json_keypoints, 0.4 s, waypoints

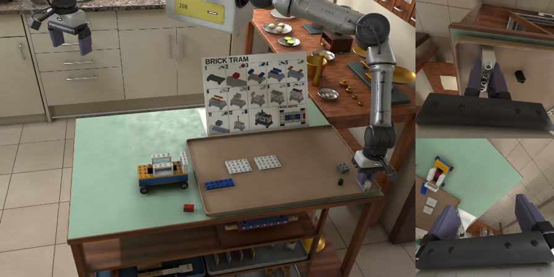R 593 -140 437, 0 0 -100, 0 -100 0, 94. L 241 730 40, 0 0 -100, 60 -80 0, 14. Base. Camera 1385 711 958, -71 -36 -61, -47 88 4
{"right": {"points": [593.0, -139.4, 557.1, 593.1, -82.5, 437.1, 593.1, -196.5, 437.2]}, "left": {"points": [241.3, 730.0, 159.9, 251.7, 715.8, 40.0, 231.0, 743.4, 39.9]}, "base": [0.0, 0.0, 0.000]}

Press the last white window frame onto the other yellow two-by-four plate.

{"left": {"points": [245.4, 723.6, 188.7, 251.6, 715.1, 68.8, 239.4, 731.3, 68.7]}}
